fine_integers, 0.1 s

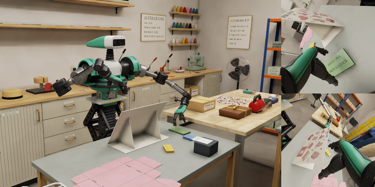R 416 -281 373, 1 8 -100, 17 98 8, 96, tips 15 -12 123, 21 106 124, 4 106 125, -13 107 122, -28 104 102. L 475 312 69, 20 0 -98, 5 100 1, 96, tips 15 12 123, 23 -106 124, 6 -106 125, -10 -40 66, -22 -39 60. Base. Camera 1676 -1340 726, -69 70 -21, 71 70 1
41628,-28061,37257,2754,31203,1249,9600,1495,-1204,12306,2109,10566,12424,397,10633,12532,-1253,10669,12163,-2813,10436,10222,47521,31234,6906,770,29367,48,9600,1510,1228,12299,2327,-10556,12428,618,-10619,12530,-1005,-3992,6640,-2152,-3865,6012,0,0,0

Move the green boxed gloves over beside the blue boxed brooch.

41632,-28043,37269,2755,31201,1248,9600,1492,-1200,12307,2113,10562,12425,393,10631,12533,-1256,10666,12164,-2815,10434,10224,47711,30861,5873,766,29368,45,9600,1505,1199,12309,2259,-10567,12423,547,-10620,12530,-1011,-4021,6616,-2126,-3866,6006,9,15,0
